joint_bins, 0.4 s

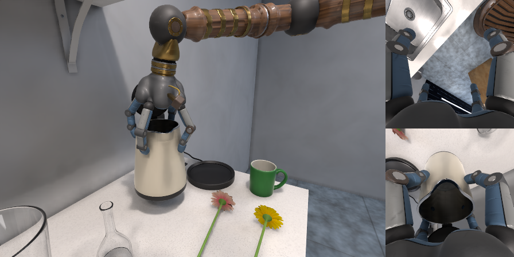R joints 18 89 -97 80 79 -77 50, 820 -3 209, 22 0 -98, 95 24 21, 119, tips 0 -75 179, 60 -2 178, 0 64 179, -78 -1 179. L joints -9 104 83 118 -105 -90 -20, 421 620 393, 0 0 -100, 0 -100 0, 195, tips 0 110 179, 110 0 179, 0 -110 179, -110 0 179. Torso joints 488. Camera 470 365 392, 50 -81 -30, -85 -52 -2

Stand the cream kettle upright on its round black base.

165 132 124 169 123 125 168 137 128 128 128 128 128 128 129 128 128 128 128 128 128 128 128 128 128 128 128 255 128 128 128 128 128 128 128 128 128 128 128 128 127
